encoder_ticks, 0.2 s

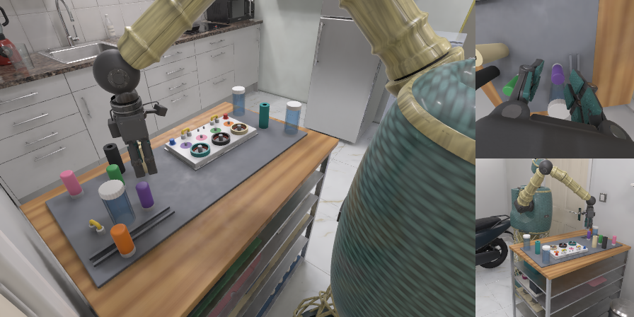R joints 138 2 44 101 -38 -54 2, 666 119 152, 0 0 -100, -84 54 0, 49. Torso joints 589. Base. Camera 168 403 546, 47 -65 -60, -82 -57 -2
3615,2073,2551,3194,1619,1435,2073,49,589,0,0,2048

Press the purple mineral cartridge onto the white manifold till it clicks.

3601,2049,2559,3181,1617,1449,2078,49,589,0,0,2048
